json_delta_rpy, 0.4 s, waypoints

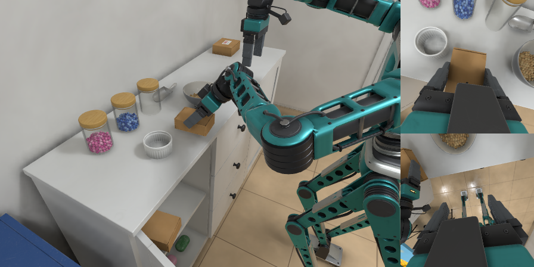R 474 7 596, 0 0 -100, 0 -100 0, 94. L 574 216 450, 63 7 -78, 11 -99 0, 79. Camera 222 818 909, 38 -70 -60, -87 -49 1

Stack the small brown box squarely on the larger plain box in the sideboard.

{"right": {"position": {"x": -0.2, "y": 0.1, "z": -5.8}}, "left": {"position": {"x": -148.3, "y": 37.9, "z": -30.9}, "rotation": {"roll": -0.2, "pitch": 1.0, "yaw": -2.0}, "grip": 0.73}}
